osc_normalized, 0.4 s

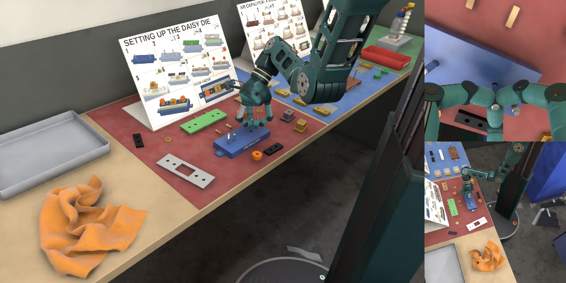R 268 -250 46, 0 0 -100, -64 -77 0, 3, tips 0 -10 135, 9 5 136, -9 5 136. Base. Camera 198 678 656, 17 -79 -59, -97 -23 3

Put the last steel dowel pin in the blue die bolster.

[0.000, 0.000, -0.061, 0.000, 0.000, 0.000, 1.00, 0.000, 0.000, 0.000, 0.000, 0.000, 0.000, -0.009, -0.002, 0.004, 0.000, 0.000, 0.000]
